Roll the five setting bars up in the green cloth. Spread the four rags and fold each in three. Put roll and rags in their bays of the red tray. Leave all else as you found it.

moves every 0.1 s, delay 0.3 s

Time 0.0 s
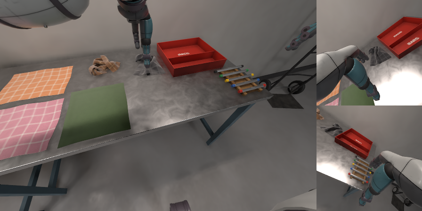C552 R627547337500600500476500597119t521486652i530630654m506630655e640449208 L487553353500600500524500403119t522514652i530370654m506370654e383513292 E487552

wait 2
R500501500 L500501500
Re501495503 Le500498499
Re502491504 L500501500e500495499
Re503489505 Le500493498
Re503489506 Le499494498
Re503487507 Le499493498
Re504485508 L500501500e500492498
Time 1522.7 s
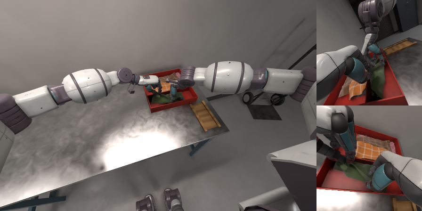C554 R524656376484595474498526597010t521537653i523579655m509554593e635567317 L499642378535594505415533459000t520451652i525433654m509444579e377576291 E486554

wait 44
Rt500502500
R501500499t500505500i500497500
Rt500506500
R501500498t500505500i500496500
Rt500505500i500496500
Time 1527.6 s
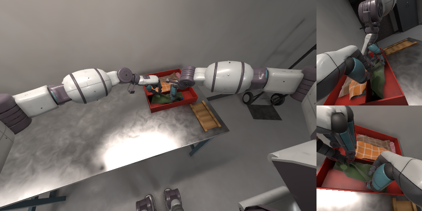C554 R524656376484595474498526597009t521537653i523579655m509554593e636567317 L499642378535594505415533459000t520451652i525433654m509444579e377576291 E486554

R500500499t500504500
Rt500504500i501496500
Rt500505500i501496500
Ri501496500
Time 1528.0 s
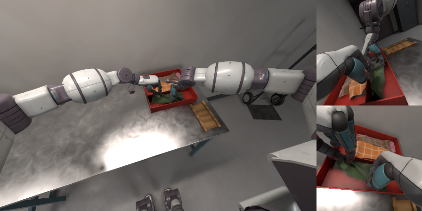C554 R524656376484595474498526597001t522543653i524575655m509554593e636567317 L499642378535594505415533459000t520451652i525433654m509444579e377576291 E486554

Rt500505500i500496500
Rt500505500i500496500
Rt499505499i500495500
Rt500506499i501494500
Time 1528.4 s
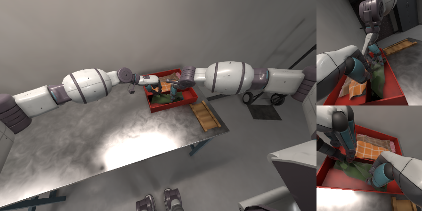C554 R524656376484595474498526597000t522548653i525571655m509554593e636567317 L499642378535594505415533459000t520451652i525433654m509444579e377576291 E486554

Ri501493499
Rt501509497i502491497
Rt502522492i504479492m500500497
Rt504534485i506468485m500499496
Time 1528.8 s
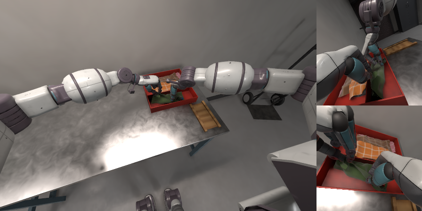C554 R524656376484595474498526597000t521550654i524569656m509554593e636567317 L499642378535594505415533459000t520451652i525433654m509444579e377576291 E486554

Rt504536484i506465483
Ri505465483m500500496
Rm500500496
Rm500500496
